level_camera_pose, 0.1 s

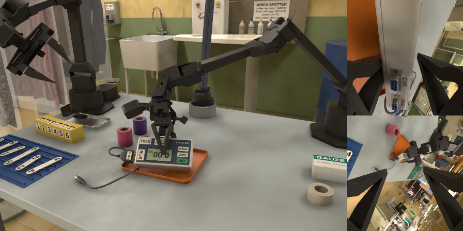R -308 158 769, 78 61 -17, 63 -72 31, 64. L -36 351 656, -3 73 -68, -8 -68 -73, 43. Camera 397, -1 36 93, 100 3 0
R423540442578561483563428531064 L491588414497573432492432427043

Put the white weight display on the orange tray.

L491588415498574432492432427066
